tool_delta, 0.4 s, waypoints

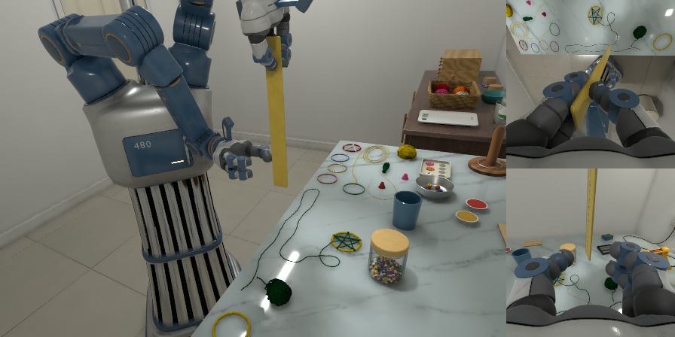R -23 315 655, 69 0 -72, -72 0 -69, 42, tips 0 -33 116, 15 32 117, -15 32 117. L 28 81 600, 14 96 25, -48 28 -83, 0, tips 0 8 115, 15 -10 120, -15 -10 120. Camera 555, -4 45 89, 100 8 0

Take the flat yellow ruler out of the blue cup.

R503497532500500500490t500507500i500495500m500495500 L500500500500500500500t500476476i500525481m500525481
